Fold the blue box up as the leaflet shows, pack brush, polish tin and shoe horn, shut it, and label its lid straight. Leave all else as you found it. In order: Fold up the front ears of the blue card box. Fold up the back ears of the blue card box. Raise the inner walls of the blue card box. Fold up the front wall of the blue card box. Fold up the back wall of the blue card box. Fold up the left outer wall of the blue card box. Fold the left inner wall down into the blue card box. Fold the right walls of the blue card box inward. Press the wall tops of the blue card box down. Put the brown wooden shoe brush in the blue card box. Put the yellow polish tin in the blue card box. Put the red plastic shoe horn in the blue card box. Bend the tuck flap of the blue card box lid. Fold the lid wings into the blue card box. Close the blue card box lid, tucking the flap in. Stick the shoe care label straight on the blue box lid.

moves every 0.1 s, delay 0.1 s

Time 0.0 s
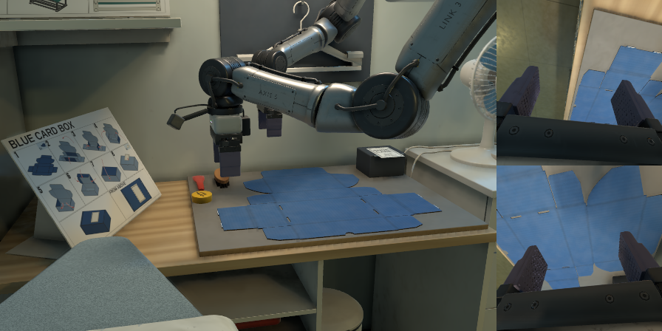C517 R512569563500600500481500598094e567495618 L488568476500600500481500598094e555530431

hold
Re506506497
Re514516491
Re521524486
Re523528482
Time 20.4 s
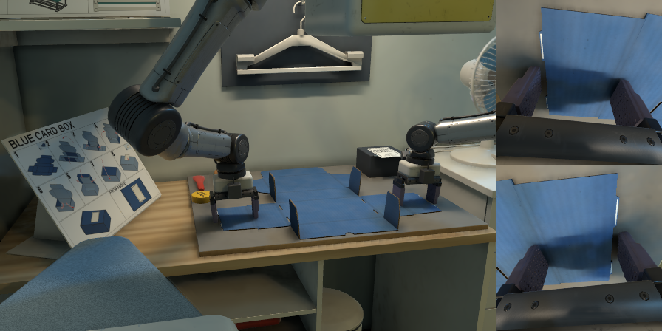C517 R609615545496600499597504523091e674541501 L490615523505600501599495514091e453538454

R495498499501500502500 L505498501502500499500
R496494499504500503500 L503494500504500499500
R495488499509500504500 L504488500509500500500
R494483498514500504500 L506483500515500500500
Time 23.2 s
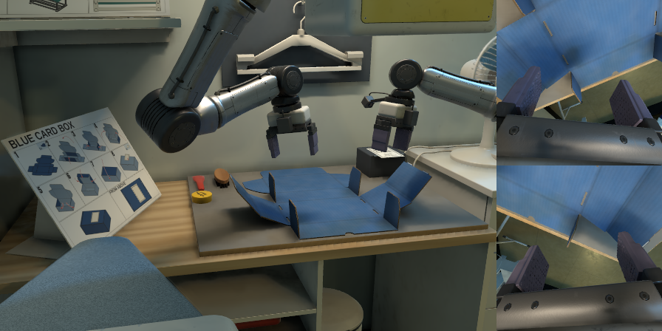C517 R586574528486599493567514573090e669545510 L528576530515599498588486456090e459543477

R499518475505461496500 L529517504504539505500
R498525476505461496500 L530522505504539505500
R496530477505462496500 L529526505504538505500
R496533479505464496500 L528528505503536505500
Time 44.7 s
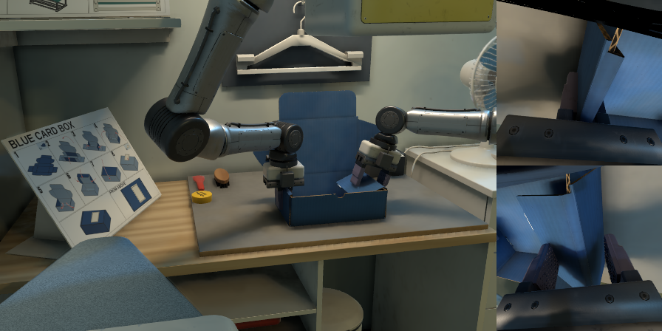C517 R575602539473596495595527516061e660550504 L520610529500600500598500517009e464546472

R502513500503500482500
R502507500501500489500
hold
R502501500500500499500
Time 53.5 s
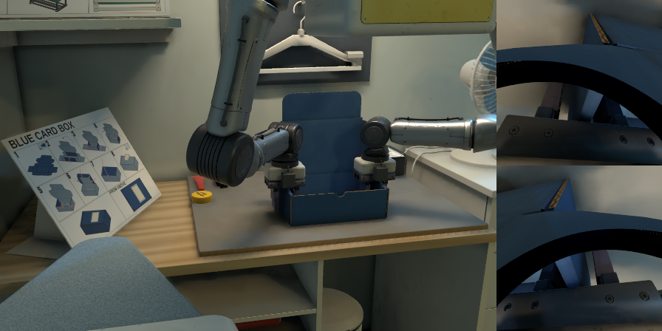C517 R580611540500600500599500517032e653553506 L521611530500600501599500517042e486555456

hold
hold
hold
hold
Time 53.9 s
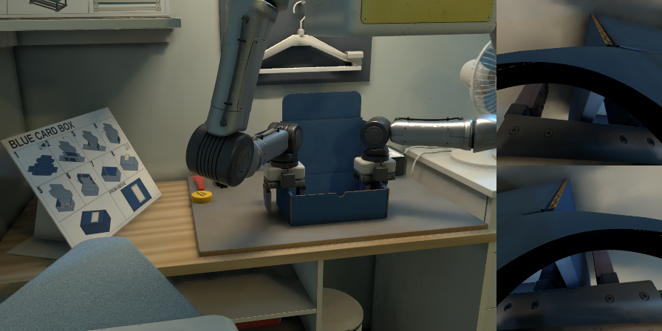C517 R580611540500600500599500517032e653553506 L520611530500600501599500517074e486555456

R500496500 L500497500
R500489500 L500491500
R500477500 L500479500
R500464500 L500465499
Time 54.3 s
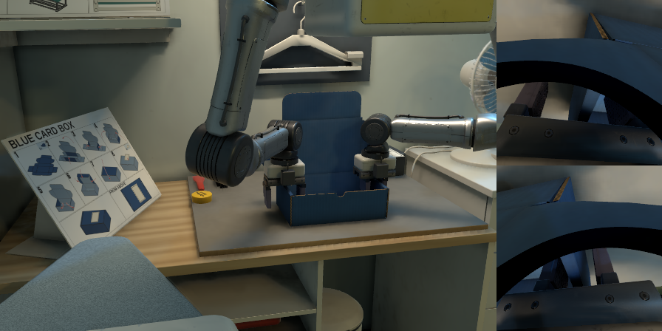C517 R580608540500600500599500517032e653553506 L520608530500600501599500517074e486555456

R500458499501496501500 L493458498501500500500
R499461498502490502500 L483460497503500500500
R498471497504482504500 L467469494505500500500
R497482496505474507500 L451480492508499501500
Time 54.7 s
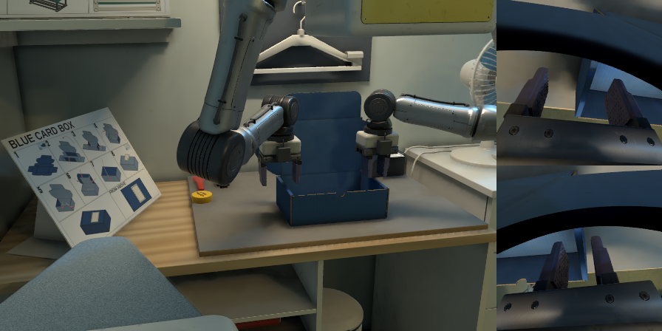C517 R579590539496600503595503530032e657551508 L514591528500600505599499517074e479552452

R497490494506468509500 L443489498509499502500
R498494494507465510500 L445496510509499502500
R498495494508465510500 L451500527508500501500
R498495494508465510500 L458503543507499501500
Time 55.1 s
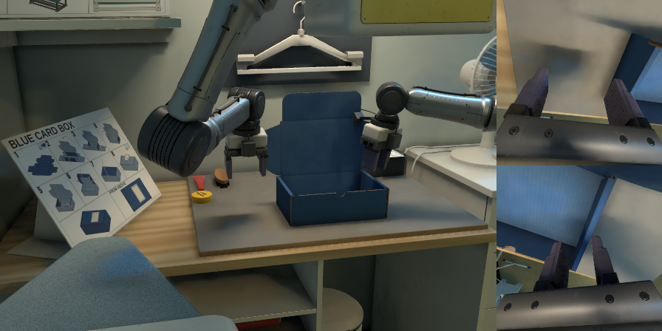C517 R578587537482598507574509567032e665547514 L494588529497599516598500518074e468546446

R497495493507464510500 L465505554505499501500
R498495493507464510500 L474506559504500501500
R499495494507465510500 L482507561503500501500
R499495492507465510500 L490509560503500501500
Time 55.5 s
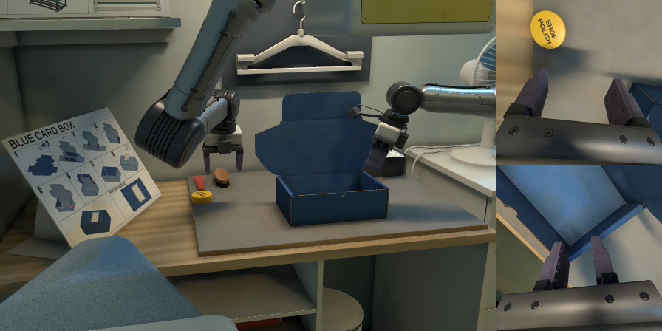C517 R577585534465594503530508595032e674540522 L480590551496597523598499519074e463546458

R499498493506469509500 L497510560
R499504494505475507500 L500510560
R499512496504483505500 L500509558501500500500
R499518498502491503500 L500508553
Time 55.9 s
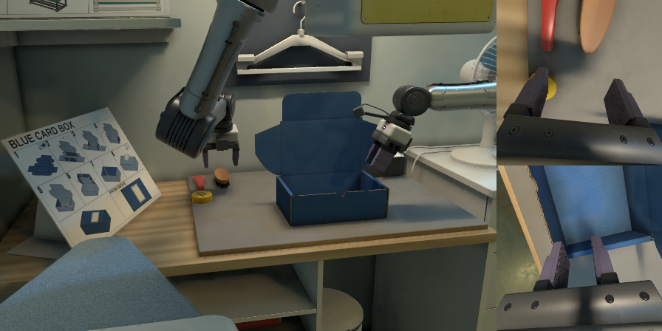C517 R577585531455589494489501599032e679533531 L477594576496597524598499519074e467547481

R500520499 L501507542
R500517499 L501505528
R500513499 L500503515
R500508499 L500502505
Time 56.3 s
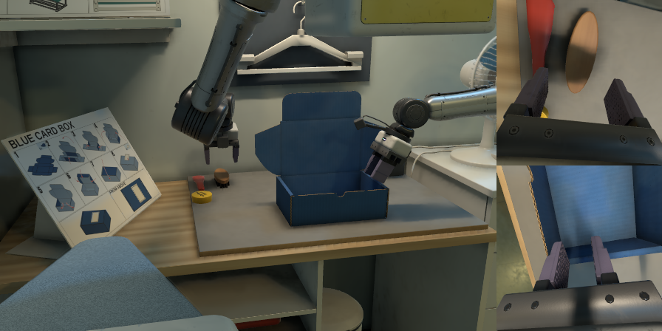C517 R577593531454588493484500599032e678534531 L476596592496597525598499519074e472545498

R500505500
hold
hold
hold
L499505503
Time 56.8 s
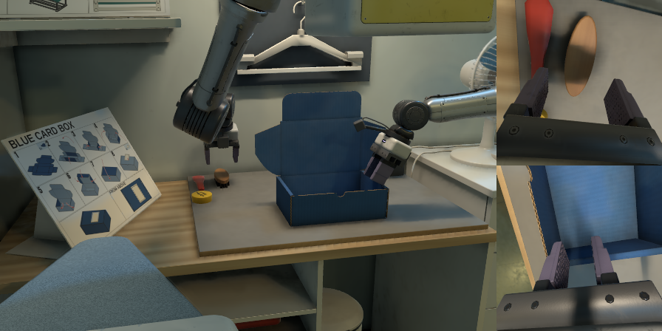C517 R577593531453588492484500599032e678534531 L477597592496597525598499519074e473544500

L499511507
L499519512501501500500
L499524513
L499526509500501501500
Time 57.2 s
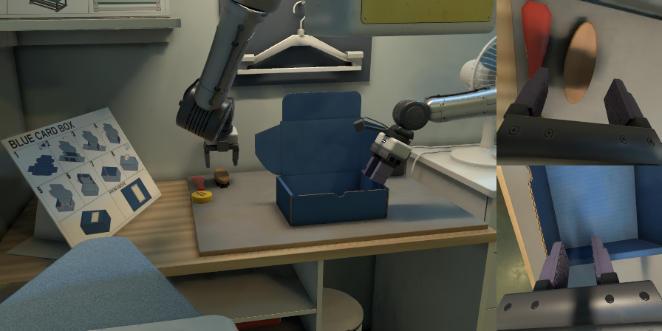C517 R577593531454588492484500599032e678534531 L476601595496597526598499518074e475544503

L499523504
L499516501
L499509500
L500503500
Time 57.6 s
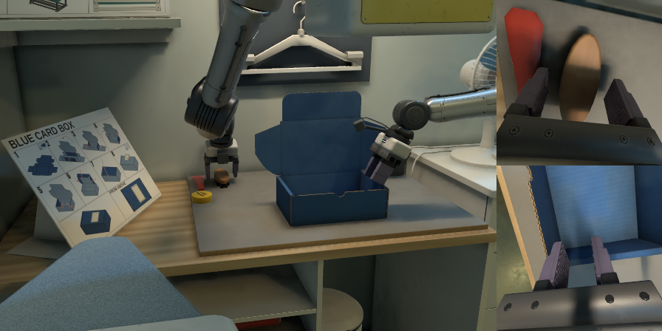C517 R577593531454588492484500599032e678534531 L476611598495597525598500517074e478543507

hold
L500500500
hold
L500500500500500500460
L500500500500500500460
L500500500500500500460
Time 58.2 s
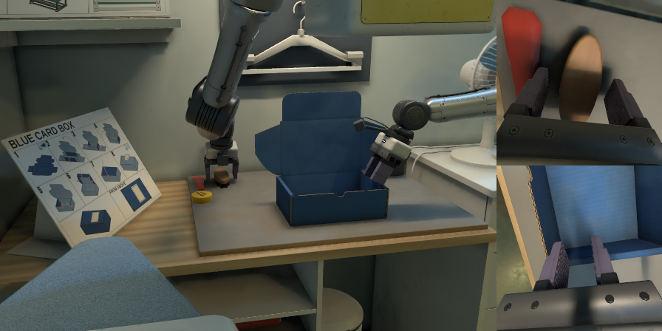C517 R577593531454588492484500599032e678534531 L476612598495597526598500517074e479543508

hold
L500500500500500500461
hold
hold
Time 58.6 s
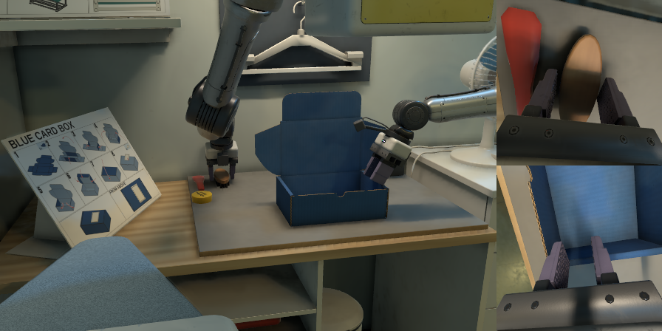C517 R577593531454588492484500599032e678534531 L476612598495597526598500517050e479543508

hold
L499497500
L499487500
L499476499
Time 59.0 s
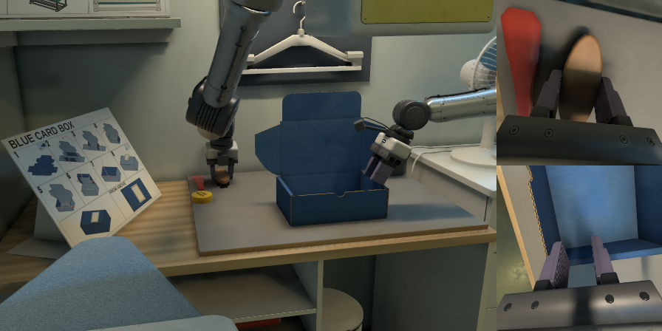C517 R577593531454588492484500599032e678534531 L476611598495597526598500517044e479543508

L500476499
L500483499
L500492500
hold
